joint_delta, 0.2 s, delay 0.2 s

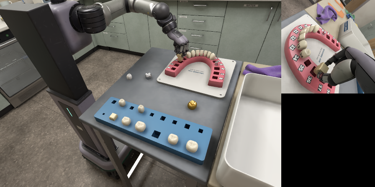R joints 87 -9 -90 130 105 -57 -21, 216 -503 80, 0 1 -100, -23 -97 -1, 11, tips 13 22 104, 13 53 105, 5 38 53, -8 36 47. Torso joints 773. Base. Camera -428 -746 477, 58 46 -67, 52 -84 -13

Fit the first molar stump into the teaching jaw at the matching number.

R477506523492533498495489t501512497i502488496m500500500r500500500 T504 B500500500
